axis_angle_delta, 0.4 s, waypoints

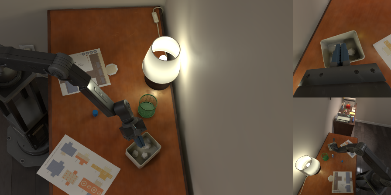R 630 152 850, 76 -22 -61, -27 -96 0, 2. Camera 848 -319 2462, -19 37 -91, 78 62 9

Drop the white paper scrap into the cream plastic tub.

position: 1.8 0.3 -2.7; rotation: -0.02 -0.01 1.00 1.1; gripper: 0.4
